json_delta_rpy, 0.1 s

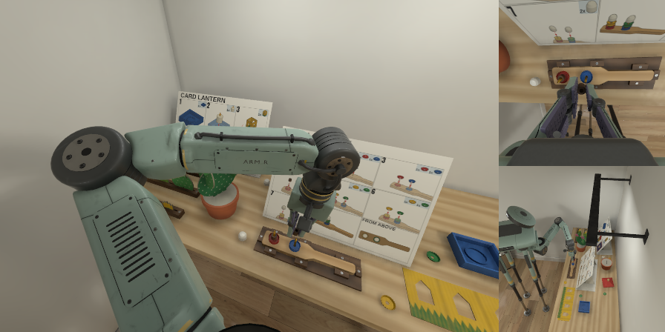R 536 -121 109, 7 7 -99, -41 -91 -9, 14. Base. Camera 242 0 545, 78 0 -62, 0 -100 0

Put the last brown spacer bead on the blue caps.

{"arm": {"position": {"x": 0.0, "y": -0.8, "z": -3.9}, "rotation": {"roll": 0.2, "pitch": 0.4, "yaw": 0.1}, "grip": 0.05}}
